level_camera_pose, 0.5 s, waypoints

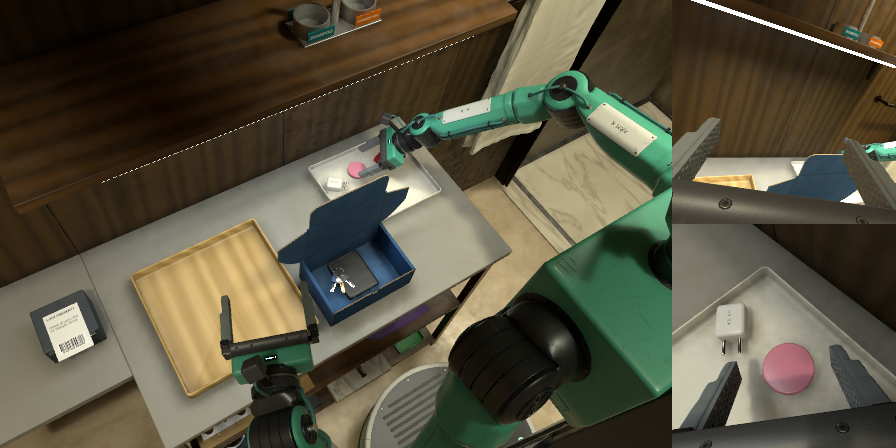R 183 1228 950, -70 71 2, 3 0 100, 80. L -41 789 337, -17 7 98, 98 -13 18, 110. Base. Camera 1286, 7 85 51, 100 -9 0
R546807487430571502503500600080 L490697334483507598598487518110 B500500500

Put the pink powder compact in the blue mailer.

R543815488430571502503499600080
